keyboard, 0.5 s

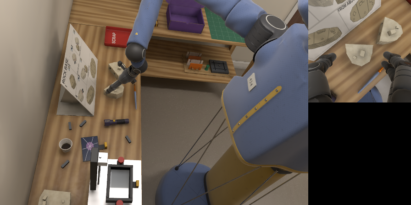R 26 1192 990, -31 91 27, 66 0 75, 134, tips 0 -79 177, 15 78 178, -15 78 178. Base. Camera 1290, 15 79 59, 98 -18 0

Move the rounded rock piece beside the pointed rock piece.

> a14 f42 w11 q1 x11 thumb 0 6 0 index 0 -5 0 middle 0 -5 0
